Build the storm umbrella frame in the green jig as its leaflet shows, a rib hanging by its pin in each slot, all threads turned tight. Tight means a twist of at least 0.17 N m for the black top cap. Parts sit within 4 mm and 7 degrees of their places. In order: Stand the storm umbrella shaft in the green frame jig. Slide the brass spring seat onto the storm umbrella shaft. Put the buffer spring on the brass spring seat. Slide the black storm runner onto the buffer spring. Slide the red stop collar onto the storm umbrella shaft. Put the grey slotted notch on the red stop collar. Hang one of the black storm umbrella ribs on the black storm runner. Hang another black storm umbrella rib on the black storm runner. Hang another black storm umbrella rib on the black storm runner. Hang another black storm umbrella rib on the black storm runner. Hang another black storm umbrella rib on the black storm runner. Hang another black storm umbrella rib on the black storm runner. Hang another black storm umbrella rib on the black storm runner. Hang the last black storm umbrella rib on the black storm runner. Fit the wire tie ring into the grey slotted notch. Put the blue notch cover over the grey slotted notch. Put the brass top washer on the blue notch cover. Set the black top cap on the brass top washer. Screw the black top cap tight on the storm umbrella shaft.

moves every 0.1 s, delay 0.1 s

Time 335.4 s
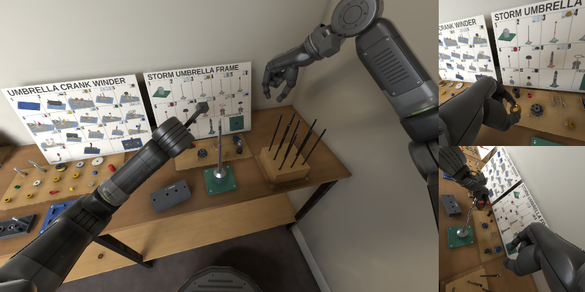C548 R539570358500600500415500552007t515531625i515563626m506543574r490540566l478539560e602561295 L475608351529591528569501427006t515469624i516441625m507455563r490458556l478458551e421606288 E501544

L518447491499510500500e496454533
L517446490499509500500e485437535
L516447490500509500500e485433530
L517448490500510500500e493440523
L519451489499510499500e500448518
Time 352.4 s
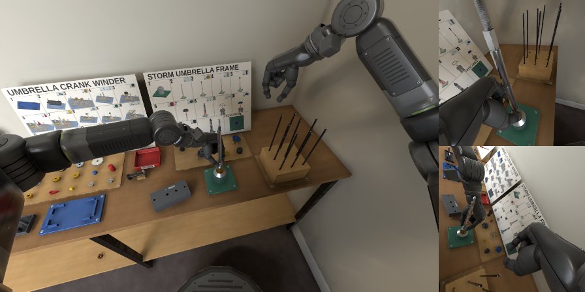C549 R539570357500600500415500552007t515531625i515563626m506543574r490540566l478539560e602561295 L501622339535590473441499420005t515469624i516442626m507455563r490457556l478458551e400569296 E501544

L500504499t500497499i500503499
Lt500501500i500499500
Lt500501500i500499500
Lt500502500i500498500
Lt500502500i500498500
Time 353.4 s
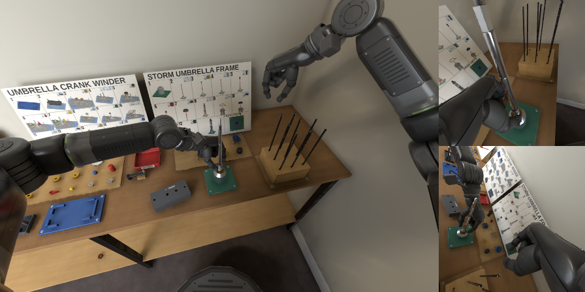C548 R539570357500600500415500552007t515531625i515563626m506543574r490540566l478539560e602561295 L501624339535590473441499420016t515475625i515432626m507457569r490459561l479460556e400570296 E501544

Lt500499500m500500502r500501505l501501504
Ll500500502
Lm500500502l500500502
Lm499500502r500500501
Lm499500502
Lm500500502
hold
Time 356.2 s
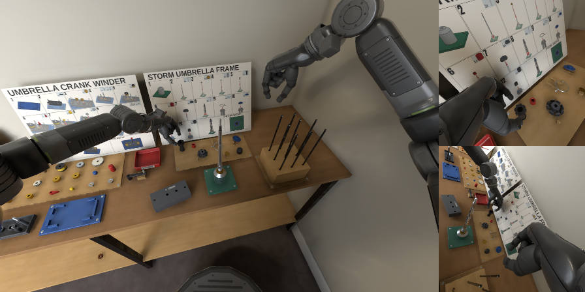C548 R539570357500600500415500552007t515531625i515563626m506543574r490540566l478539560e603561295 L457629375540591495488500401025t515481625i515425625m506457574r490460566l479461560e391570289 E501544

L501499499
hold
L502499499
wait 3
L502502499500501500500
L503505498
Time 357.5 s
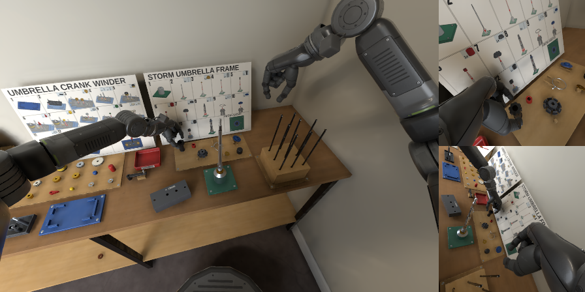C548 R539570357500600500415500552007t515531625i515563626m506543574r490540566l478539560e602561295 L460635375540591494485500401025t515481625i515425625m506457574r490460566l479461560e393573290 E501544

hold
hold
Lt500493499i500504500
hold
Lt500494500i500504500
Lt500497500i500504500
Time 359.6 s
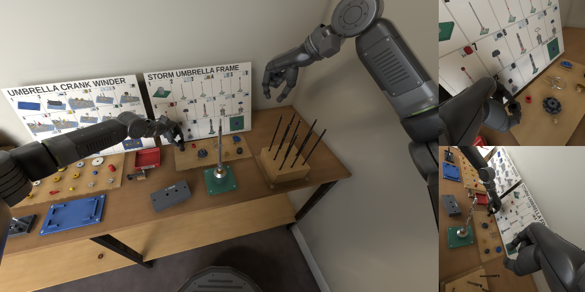C548 R539570357500600500415500552007t515531625i515563626m506543574r490540566l478539560e602561295 L460635375540591494485500401012t515472624i515432625m506456566r491460558l479461553e393573290 E501544

hold
Lt501490498i502511497m500499498r499499499l500499499
hold
hold
L500494499r500499499l500499499
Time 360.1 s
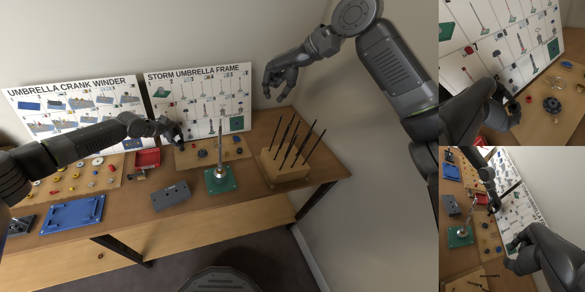C548 R539570357500600500415500552007t515531625i515563626m506543574r490540566l478539560e602561295 L460635375540591494485500401013t515472624i516433625m506455563r490459557l479459552e393573290 E501544

L501488498
L503477496e496488500
L506469493e495483500
L511459490
L515454487
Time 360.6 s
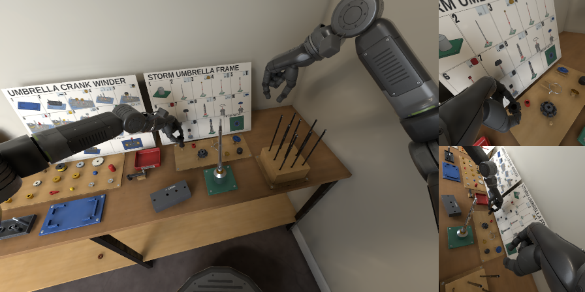C548 R539570358500600500415500552007t515531625i515563626m506543574r490540566l478539560e603561295 L462623373540591494485501401013t515472624i516433625m506455563r490458556l478458551e391567290 E501544

L517451484
L519451482
L520451481e499478502
L520451482e501477503
L520450481e502477503
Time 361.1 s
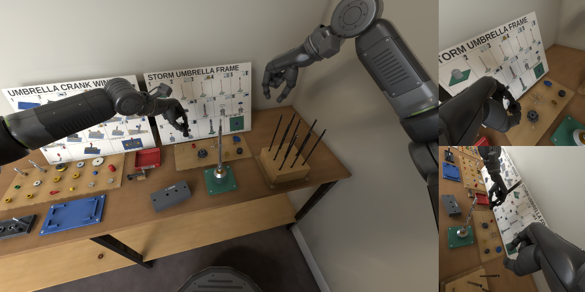C548 R539570358500600500415500552007t515531625i515563626m506543574r490540566l478539560e602561295 L471599365540591495485501401013t515472624i516433625m506455563r490458556l478458551e389557289 E501544

L520450481
L520450481
L520450482
L520451482
L520451481500501500500e511475506
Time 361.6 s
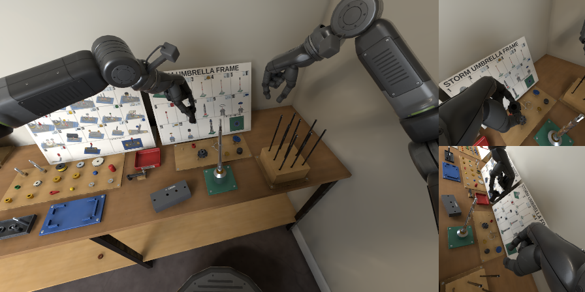C548 R539570358500600500415500552007t515531625i515563626m506543574r490540566l478539560e602561295 L481575356540591495485501401013t515472624i516433625m506455563r490458556l478458551e392546292 E501544

L522455479e512475506
L524460477e513476506
L528471474e515480507
L529482473
L528493474t502488497r500499499
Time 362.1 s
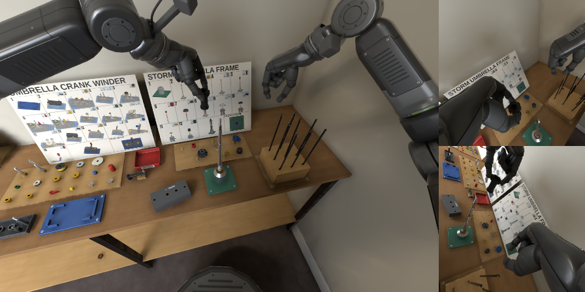C548 R539570358500600500415500552007t515531625i515563626m506543574r490540566l478539560e602561295 L493558345540591494485501401013t515472624i516433625m506455563r490458556l478458551e398535295 E501544

L523501478
L515505485
L507505492
L502503496
hold
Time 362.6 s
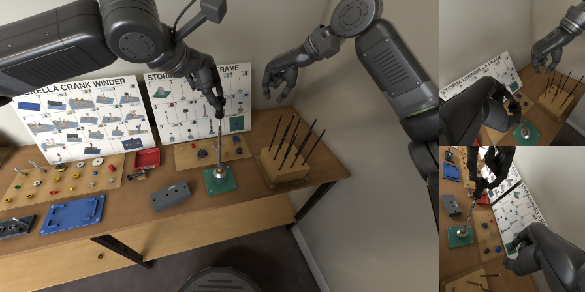C548 R539570358500600500415500552007t515531625i515563626m506543574r490540566l478539560e602561295 L500560338540591494485501401013t515472624i516433625m506455563r490457556l478458551e402534297 E501544

L500499499
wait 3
L500500499
L500504499500500501500
L501508499
L500514499
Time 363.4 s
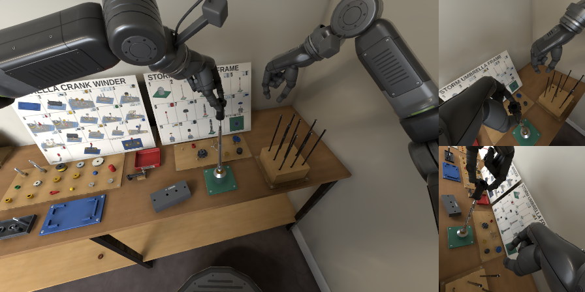C548 R539570358500600500415500552007t515531625i515563626m506543574r490540566l478539560e602561295 L501562338540592494485500401013t515472624i516433625m506455563r490457556l478458551e402535297 E501544

L500519499
L499524499
L499526499e498512501
L499529499e496512500
L499531499501500500500
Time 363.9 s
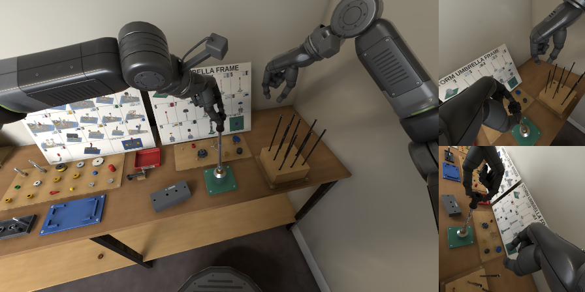C548 R539570358500600500415500552007t515531625i515563626m506543574r490540566l478539560e602561295 L501574338539592494484500401013t515472624i516433625m506455563r490457556l478458551e401541298 E501544

L499533499
L500533498
L500536499
L500538499
L499542499e498521500
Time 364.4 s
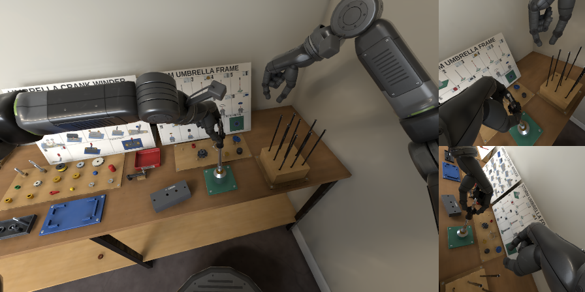C548 R539570358500600500415500552007t515531625i515563626m506543574r490540566l478539560e602561295 L500592338539592495484501401013t515472624i516433625m506455563r490457556l478458551e400551298 E501544

L499542498
L500538498
L500532499
L500521499
L500512499t501491498i501507499
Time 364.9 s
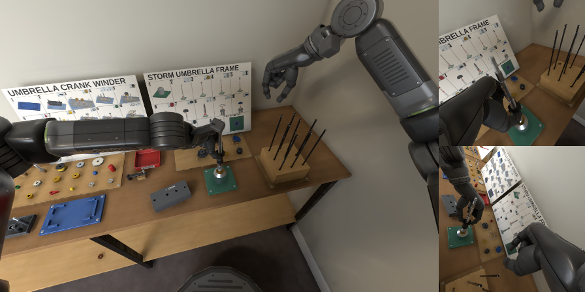C548 R539570358500600500415500552007t515531625i515563626m506543574r490540566l478539560e602561295 L500610338539592494484501401013t515472624i516433625m506455563r490457556l478458551e400560298 E501544

L500504499t500497499i500502499
Lt500501500i500499500
Lt500502500i500499500
Lt500502500i500499500
Lt500502500i500498500
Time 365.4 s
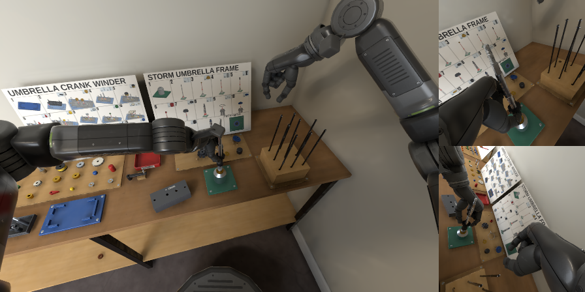C548 R539570358500600500415500552007t515531625i515563626m506543574r490540566l478539560e602561295 L500611338539592495484501401016t515474624i515431625m506455563r490457556l478458551e400561298 E501544

Lt500507500i500494500m500500502r500501501l500501501
Lt500507500m500501506r500501502
Lr500501505l501502505
Lm500500506r500501504l500501504
Lm500500506r500501507l500501503
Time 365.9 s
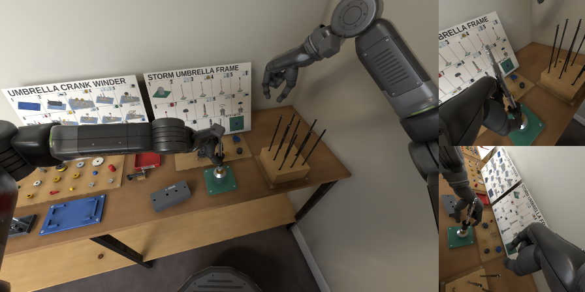C548 R539570358500600500415500552007t515531625i515563626m506543574r490540566l478539560e602561295 L500611338539592495485501401025t515481624i515425625m506456569r490459560l479460555e400561298 E501544

Ll501502503
Lr500501505l501501503
Lm500500501
hold
Ll500500501
L498499499l500500501
L494498500
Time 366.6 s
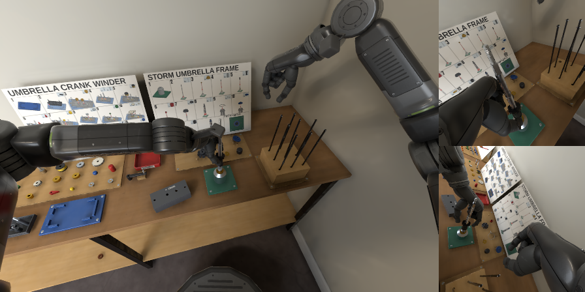C548 R539570358500600500415500552007t515531625i515563626m506543574r490540566l478539560e602561295 L500611338539592495485501401026t515482624i515425625m506457574r490460566l479461558e400561298 E501544

L489497501
L483496502
L477497505500498500500t500495500i499504500e484494489
L474500510500496500500e485495489
L475506516500492500500i500505500
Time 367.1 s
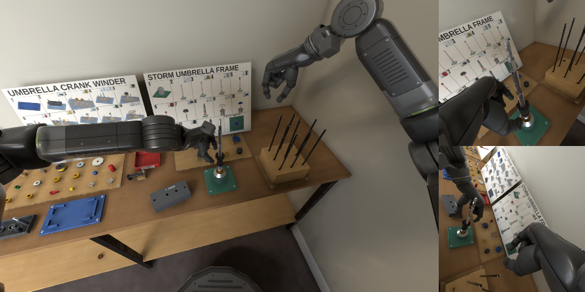C548 R539570358500600500415500552007t515531625i515563626m506543574r490540566l478539560e602561295 L493610340540592495486501401023t515480624i515427625m506457574r490460566l479461559e394559294 E501544

L477512522500488500500t500499500i500502500
L480517525500485500500t501497499i501505499r500500499
L481519528500483500500t500499500i500502500r499500500
L482521529500482500500t500499500i500502500
L482521530500481500500t500496499i500505499m500500499r500499499l500499499e509512505
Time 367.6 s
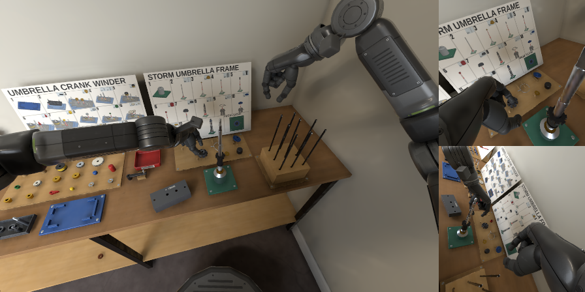C548 R539570358500600500415500552007t515531625i515563626m506543574r490540566l478539560e602561295 L482618353540592504509500400016t515476624i515432625m506457574r490460566l479461559e394565293 E501544

L482522530500481500500t500501500i499500500m500500501r500499500l500500501e511511506
L482521529501482500500t500497500i500504500m499500500r500500499l501500500e513512507
L483522529501482500500t500501501i500498501m500500501r500500501l500500501e514514507
L484521528500482500500t500498500i501502500e516514508
L486520526500484499500t500501500i500498500e517513508
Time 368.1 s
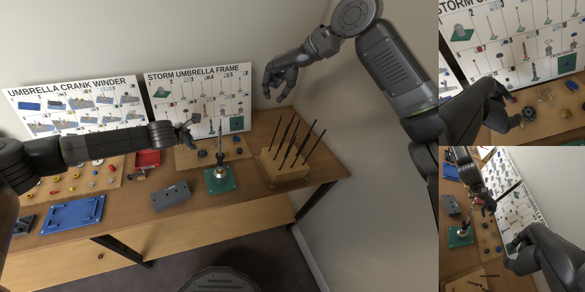C548 R539570358500600500415500552007t515531625i515563626m506543574r490540566l478539560e602561295 L473629368537591516540500408014t515474624i515434625m506457574r490460566l479461559e400571296 E501544

L489519522500487500500
L493515515501491500500
L498510509501495500500
L500506504
L500501501500499500500
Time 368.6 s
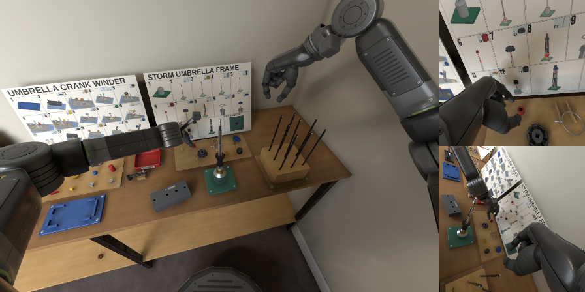C548 R539570357500600500415500552007t515531625i515563626m506543574r490540566l478539560e602561295 L469637377534591522555500416015t515475624i515432625m507457574r490459566l478461560e405575298 E501544

hold
hold
hold
L501502500
L503506501
L505510501501500501500
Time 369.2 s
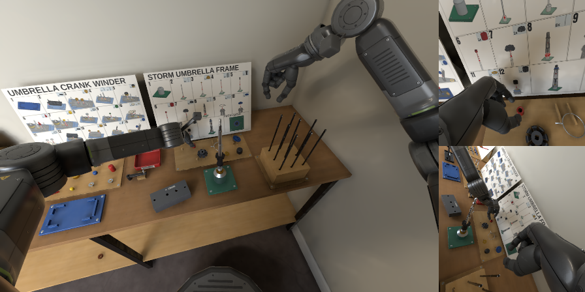C548 R539570357500600500415500552007t515531625i515563626m506543574r490540566l478539560e602561295 L469639378534591522555499417015t515475624i515432625m507457574r490459566l478461560e406576298 E501544

L505511502
L504510502
L502507501
L502503500
hold
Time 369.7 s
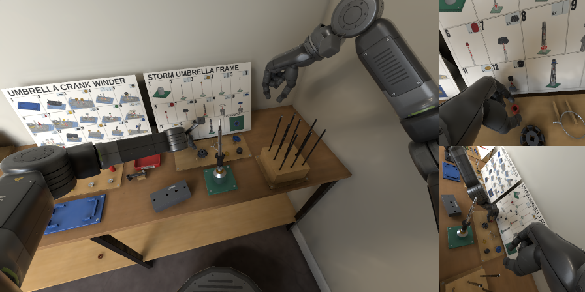C548 R539570357500600500415500552007t515531625i515563626m506543574r490540566l478539560e602561295 L471644379533591523555501417015t515475624i515432625m507457574r490459566l478461560e409579299 E501544

hold
Lt500498500i500502500
Lt500496500i500504500
Li500504500
Lt500497500i500504500
Lt500497500i500504500
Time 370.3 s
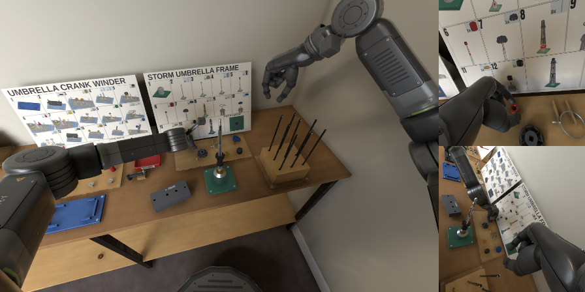C548 R539570357500600500415500552007t515531625i515563626m506543574r490540566l478539560e602561295 L471644379533591523555501417009t515471624i516436625m507457574r490459566l478461560e409579299 E501544

Lt500497500i500504500
Li500505500
Lt499497500i500505500
Lt500498500i501503499r500500499
Lt500493498i501507497m500500497r500500497l501500498
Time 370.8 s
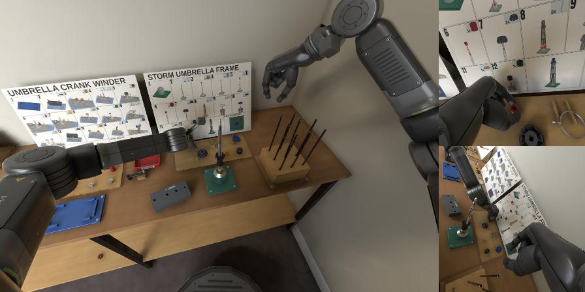C548 R539570357500600500415500552007t515531625i515563626m506543574r490540566l478539560e602561295 L471644379533591523555501417006t515469624i516440626m507457574r490459566l478461560e409579299 E501544

Lt501489497i502510496
Lm500500497r500500497l501499497
Lt501488497i502510497m500500497r500500497
Lt501489497m500500497l501500498
Li501510497m500500497r500500497l500500498
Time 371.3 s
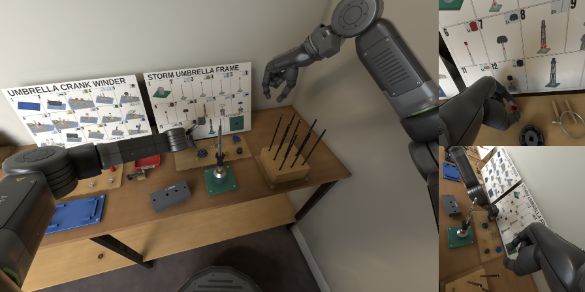C548 R539570357500600500415500552007t515531625i515563626m506543574r490540566l478539560e602561295 L471644379533591523555501417004t515468624i516441625m507456570r490459562l479460556e409579299 E501544

Lm500500497l500500498
L500496499
L500491498m500500497r500499497l500499498
L501482497e496489502
L503471494m500500497l500499498e495484503
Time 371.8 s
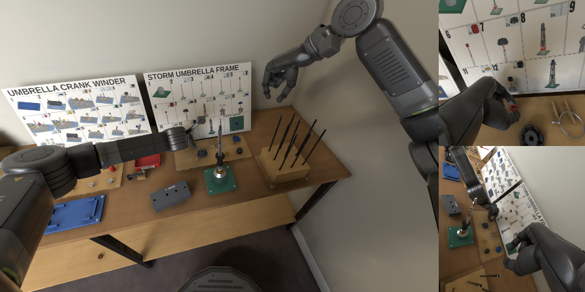C548 R539570357500600500415500552007t515531625i515563626m506543574r490540566l478539560e602561295 L472641379534591523555501417004t515468624i516441625m507456566r490459558l478459553e409577299 E501544

L507460490e494481502
L510452485m500499498r500499498l500499498e494479502
L512448481e495477503
L514447479e497477504
L515446478e500477504
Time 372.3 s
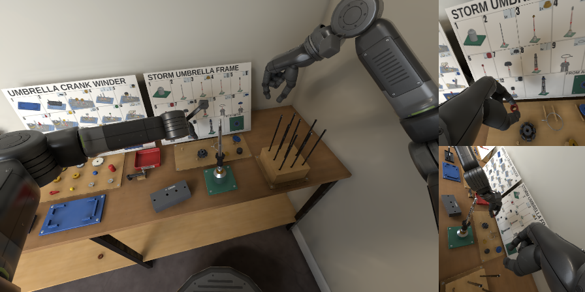C548 R539570357500600500415500552007t515531625i515563626m506543574r490540566l478539560e602561295 L477615370533591523555501417005t516468624i516441625m507455563r490458556l478458551e405567300 E501544

L516445478e503475505
L515446478e504475505
L516446477e505474505
L516445477e508473505
L516445477e510471505
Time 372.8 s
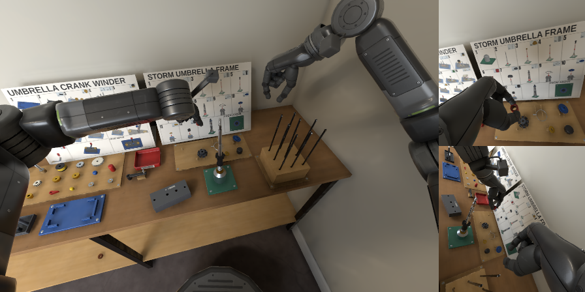C548 R539570357500600500415500552007t515531625i515563626m506543574r490540566l478539560e602561295 L484591361533591523555501417005t516468624i516441625m507455563r490458556l478458551e407554303 E501544

L516446477
L517450476
L519457473
L521468468
L522481467e519479504
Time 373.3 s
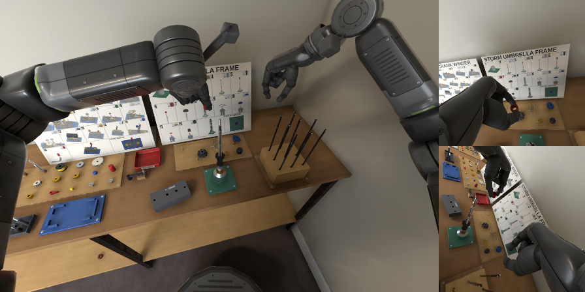C548 R539570358500600500415500552007t515531625i515563626m506543574r490540566l478539560e602561295 L493569348533591523555501417005t516468624i516441625m507455563r490458556l478458551e415542305 E501544

L521493470e515474501
L515501477e512476499
L509504486e507485499
L503504493e504493499
Le501496499
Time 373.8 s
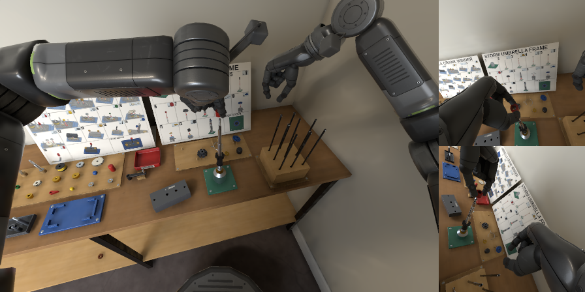C548 R539570358500600500415500552007t515531625i515563626m506543574r490540566l478539560e602561295 L500569338533591523555501417005t516468624i516441625m507455563r490458556l478458551e420533305 E501544

hold
hold
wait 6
L499500499501500500500
hold
L500503498502500500500
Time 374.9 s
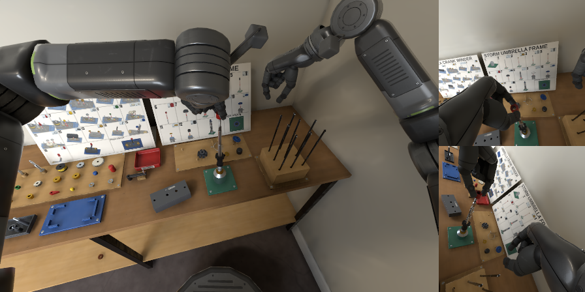C548 R539570358500600500415500552007t515531625i515563626m506543574r490540566l478539560e602561295 L500569339533591523555501417005t516468624i516441625m507455563r490458556l478458551e420533305 E501544

L500507498502500499500
L500514498
L499519499501500500500
L499523499
L499526499
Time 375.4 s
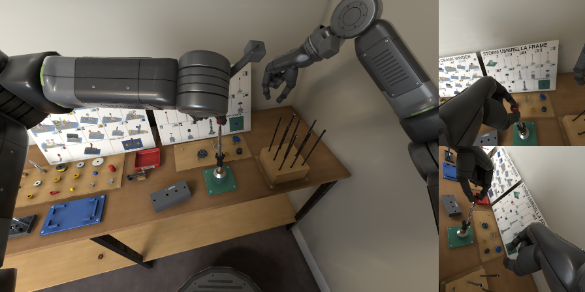C548 R539570358500600500415500552007t515531625i515563626m506543574r490540566l478539560e602561295 L500576339533591526555503417005t516468624i516441625m507455563r490458556l478458551e420537306 E501544

L499529499
L499531499e501517503
L499528499e500512502
L499525498
L499516498
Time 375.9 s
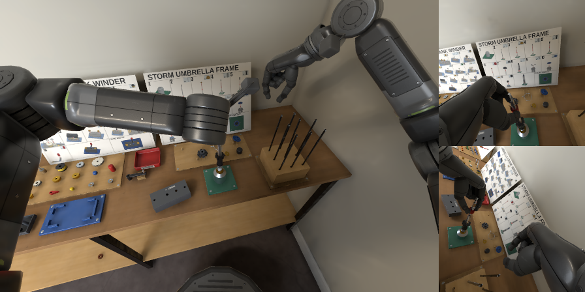C548 R539570358500600500415500552007t515531625i515563626m506543574r490540566l478539560e602561295 L500590338533591526555503417005t516468624i516441625m507455563r490458556l478458551e420544307 E501544

L499510498t500492498i501508498r499499500
L499503499t500497499i500503499r500499500
Lt500501500i500499500r500501500
Lt500502500i500499500r500501500
Lt500502500i500498500
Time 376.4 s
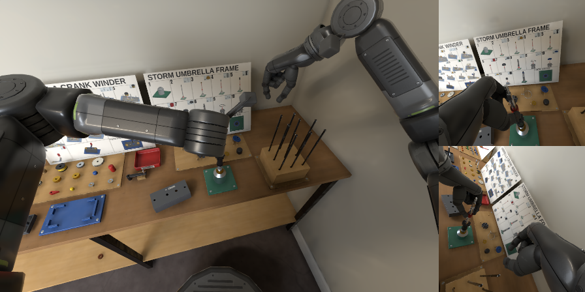C548 R539570358500600500415500552007t515531625i515563626m506543574r490540566l478539560e602561295 L500594338533591526555503417007t516470624i516439626m507455563r490458556l478458551e420546308 E501544

Lt500502500i500498500
Lt500505500i500493500m500500502r500500501l500501501
Lm500500504r500501504
Lm500501504r500501507l501502505
Lm499501508l501501504
Lm499501507r500501504l501501506
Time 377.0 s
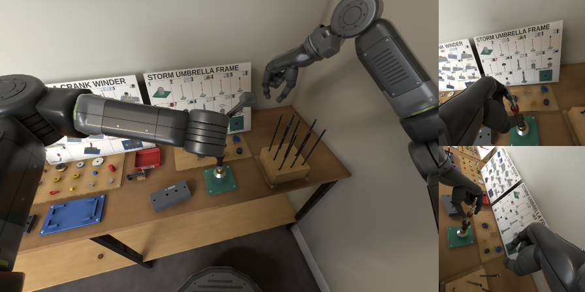C548 R539570358500600500415500552007t515531625i515563626m506543574r490540566l478539560e602561295 L500594338533591526555503417015t515474624i516432626m507456567r490460561l478460554e420546308 E501544

Lr500501503
Li499500500r500500502l500501504
Lm500500501r500500502l500500502
Lm500500501l500500501
Lr500500501
L498499498
L495498496
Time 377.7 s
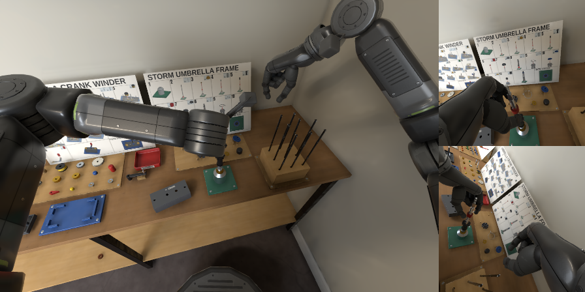C548 R539570358500600500415500552007t515531625i515563626m506543574r490540566l478539560e602561295 L500594338533591526555503417016t515475624i515431626m506457574r490460566l479461559e420546308 E501544

L489497493
L483496490
L481497489500503500500t500505500i500495500
L481499492500506501500t500510500i500490500
L484503497501510503500
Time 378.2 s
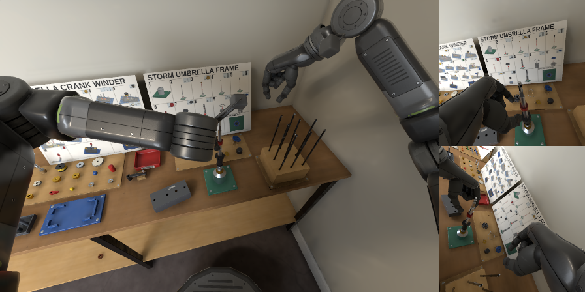C548 R539570358500600500415500552007t515531625i515563626m506543574r490540566l478539560e602561295 L494593335534591525553503415019t515477624i515429626m506457574r490460566l479461559e411546304 E501544

L489508504501514504500
L493511509502517505500e477501489
L495513512502519505500
L496513512502520505500
L497513512502520504500
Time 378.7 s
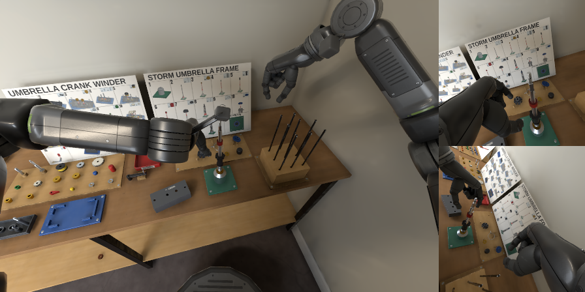C548 R539570358500600500415500552007t515531625i515563626m506543574r490540566l478539560e602561295 L489599338533593518528509404031t515485624i515421626m506457574r490460566l479461559e401548299 E501544

L497513512502519504500
L497513513502519504500
L497514513502520505500
L497514513502520505500e493499495
L497513512502519505500
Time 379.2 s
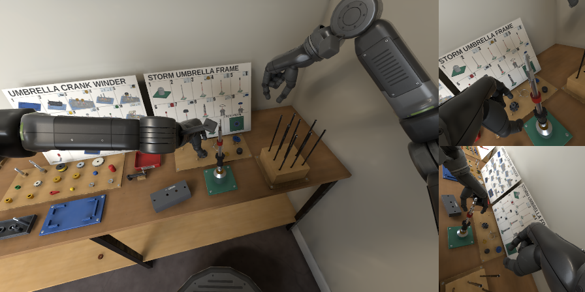C548 R539570358500600500415500552007t515531625i515563626m506543574r490540566l478539560e602561295 L488606344530595510493512401031t515485624i515421626m506457574r490460566l479461559e396550296 E501544

L497513512502519504500
L497513512502519504500
L497514512502520505500
L498513512502520505500
L498513512501520505500
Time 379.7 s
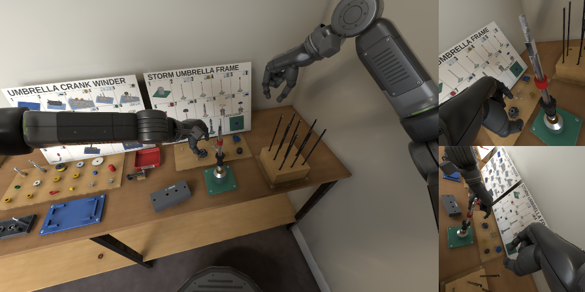C548 R539570358500600500415500552007t515531625i515563626m506543574r490540566l478539560e602561295 L486613351524597503460513409031t515485624i515421626m506457574r490460566l479461559e396548295 E501544

L498513512501519505500e514484508
L498513513502519505500e516485509
L497512513503520505500e515494509
L497513513503520505500
L498513512502519505500
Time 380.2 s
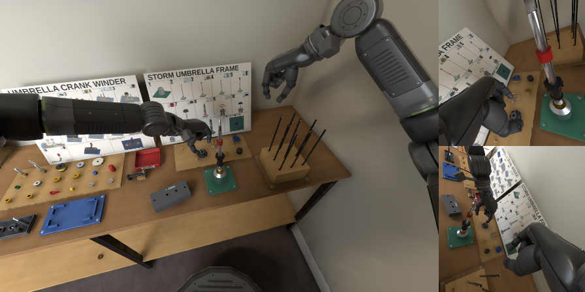C548 R539570358500600500415500552007t515531625i515563626m506543574r490540566l478539560e602561295 L485621357515599499431510428031t515485624i515421626m506457574r490460566l479461559e402545299 E501544

L498514511502520504500
L498514511502520504500
L497513511502520505500
L498513511502520505500
L498514511502520505500
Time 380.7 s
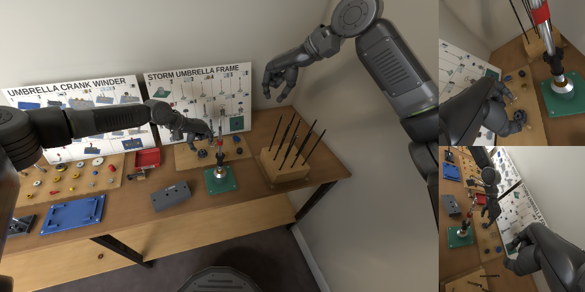C548 R539570357500600500415500552007t515531625i515563626m506543574r490540566l478539560e602561295 L484628364507600498411505455031t515485624i515421626m506457574r490460566l479461559e407560302 E501544

L498515510502517504500
L498514508502514504500
L499512505502510503500
L500509502501506502500
L499506501
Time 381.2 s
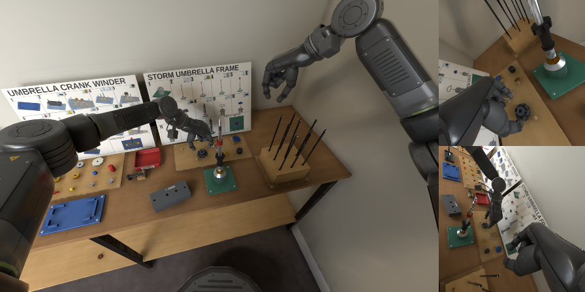C548 R539570357500600500415500552007t515531625i515563626m506543574r490540566l478539560e602561295 L483635368500600500402500479031t515485624i515421626m506457574r490460566l479461559e415567305 E501544

hold
hold
hold
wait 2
L500500498500504500500
L500502498500508500500
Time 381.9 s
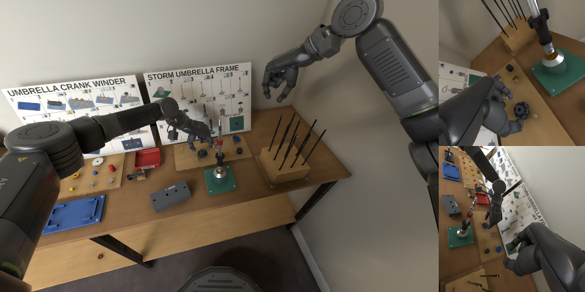C548 R539570357500600500415500552007t515531625i515563626m506543574r490540566l478539560e602561295 L482637368500600500402500480031t515485624i515421626m506457574r490460566l479461559e416568305 E501544

L501504499500513500500
L500506500500515500500e520507505
L501508499501515500500e520507505
L500510499501511500500e517507503
L500510498500506500500
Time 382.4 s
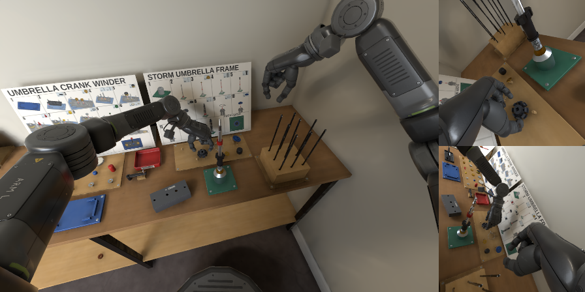C548 R539570357500600500415500552007t515531625i515563626m506543574r490540566l478539560e602561295 L483640368500600501400500504031t515485624i515421626m506457574r490460566l479461559e424571307 E501544

L500508498
L499504499
hold
hold
Lt500497500i500504500
